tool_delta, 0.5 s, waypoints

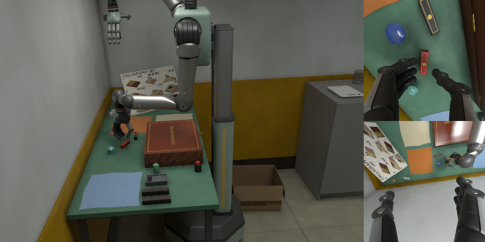R -380 297 1761, 0 100 0, -1 0 -100, 126, tips 0 -75 145, 23 74 147, 0 74 147, -23 74 147. L -355 790 1523, 0 100 1, 92 0 -39, 31, tips 0 25 145, 23 -24 147, 0 -24 146, -23 -24 147. Base. Camera 858, -2 42 91, 100 4 0

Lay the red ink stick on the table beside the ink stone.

R500500500 L500500544500500500501t500501500i500499500m500500500r500500500 B500500500
